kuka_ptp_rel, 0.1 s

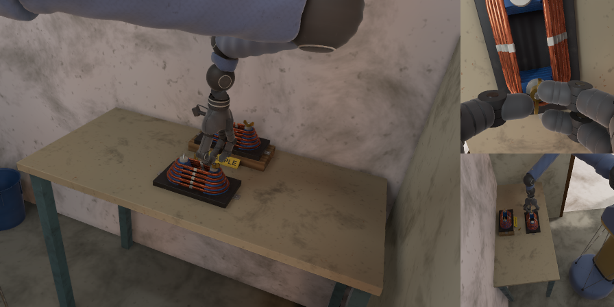R joints 67 86 -89 111 -69 -10 145, 514 -642 111, 1 0 -100, 85 -52 1, 5, tips 0 -15 158, 15 10 160, -15 16 161. Torso joints 847. Base. Camera -435 -689 702, 86 0 -51, 5 -99 9

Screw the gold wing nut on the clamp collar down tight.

PTP_REL {A1 -0.32, A2 0.04, A3 0.33, A4 0.00, A5 0.14, A6 0.01, A7 -9.37}
GRIP(19.4)
SET_thumb({thumb_x 0.0, thumb_y -4.0, thumb_z 0.9})
SET_index({index_x 0.0, index_y 7.6, index_z 0.9})
SET_middle({middle_x 0.0, middle_y 3.8, middle_z 0.2})
